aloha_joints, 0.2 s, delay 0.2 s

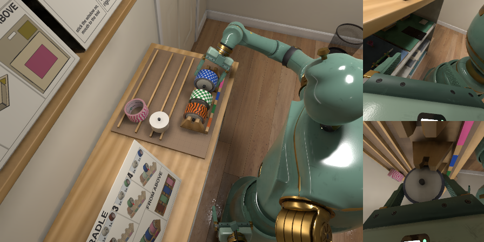R joints 24 55 -2 113 -118 98 77, 466 -286 974, 28 65 -71, -92 -3 -39, 93. L joints -35 65 -23 131 112 -12 88, 218 160 796, 34 -81 -47, -93 -37 -4, 110. Torso joints 295. Camera 306 414 1823, 19 -47 -86, -94 -35 -1
[-0.607, 1.140, -0.401, 2.295, 1.950, -0.211, 1.538, 1.00, 0.426, 0.960, -0.034, 1.975, -2.051, 1.713, 1.335, 0.85, 0.295]

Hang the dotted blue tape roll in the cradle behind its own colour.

[-0.609, 1.139, -0.399, 2.294, 1.952, -0.212, 1.536, 1.00, 0.365, 0.940, -0.034, 1.956, -2.059, 1.663, 1.301, 0.76, 0.295]
